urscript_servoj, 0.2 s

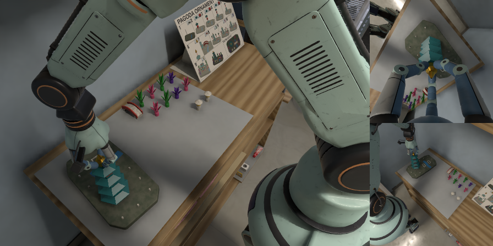R joints -27 31 101 -3 45 17, 451 233 985, 0 -1 -100, 98 21 0, 17, tips 0 -15 146, 14 6 146, -16 11 147. Torso joints 322. Base. Camera 73 374 1516, 41 -52 -75, -79 -61 0
servoj([-0.4792, 0.5426, 1.7628, -0.0512, 0.7781, 0.3015])
rq_move(225)
set_thumb([0.000, -0.015, 0.146])
set_index([0.014, 0.006, 0.146])
set_middle([-0.016, 0.011, 0.147])
set_torso([0.322])
set_base([0.000, 0.000, 0.0000])

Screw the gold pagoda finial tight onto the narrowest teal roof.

servoj([-0.4762, 0.5386, 1.7636, -0.0485, 0.7823, 0.3090])
rq_move(244)
set_thumb([0.000, -0.015, 0.147])
set_index([0.014, 0.005, 0.146])
set_middle([-0.015, 0.011, 0.147])
set_base([0.000, 0.000, 0.0001])
